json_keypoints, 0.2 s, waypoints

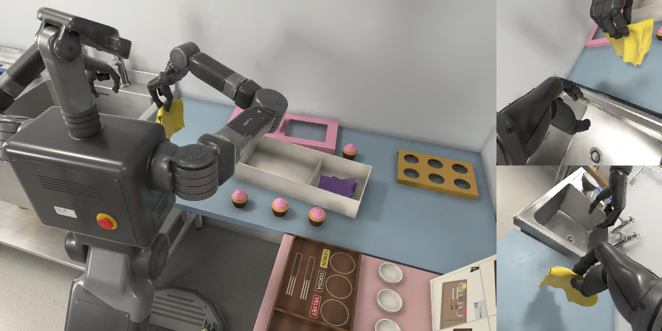R 438 67 191, 0 0 -100, 15 99 0, 0, tips 15 29 124, 23 44 123, 7 44 124, -10 43 56, -22 42 51. L 461 290 205, 0 0 -100, -77 64 0, 50, tips 15 -15 125, 24 -79 126, 7 -80 125, -9 -40 66, -21 -39 60. Base. Camera -508 -469 857, 73 18 -66, 25 -97 1
{"right": {"points": [438.1, 66.9, 310.6, 436.5, 56.7, 190.6, 439.5, 76.5, 190.6], "thumb": [15.1, 28.9, 123.6], "index": [22.7, 43.9, 123.3], "middle": [6.6, 43.9, 124.4], "ring": [-9.9, 43.3, 55.7], "little": [-21.8, 42.0, 50.9]}, "left": {"points": [461.5, 290.5, 324.8, 434.5, 312.4, 204.8, 488.2, 267.6, 204.9], "thumb": [14.8, -14.5, 124.5], "index": [23.8, -79.4, 125.7], "middle": [6.5, -79.6, 125.4], "ring": [-9.5, -40.2, 66.0], "little": [-20.9, -38.7, 59.9]}, "base": [0.0, 0.0, 0.000]}

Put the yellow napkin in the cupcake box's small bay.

{"right": {"points": [437.3, 60.1, 314.0, 435.7, 49.7, 194.1, 438.8, 69.8, 194.0], "thumb": [15.9, 34.8, 122.3], "index": [22.4, 42.9, 123.0], "middle": [6.0, 42.1, 123.4], "ring": [-10.3, 42.9, 55.6], "little": [-21.2, 41.3, 51.2]}, "left": {"points": [461.6, 290.6, 324.7, 434.7, 312.4, 204.6, 488.3, 267.8, 204.8], "thumb": [15.0, -14.8, 124.5], "index": [23.8, -79.5, 125.7], "middle": [6.5, -79.6, 125.3], "ring": [-9.6, -40.5, 65.4], "little": [-20.6, -38.6, 59.9]}, "base": [0.1, -0.1, 0.000]}
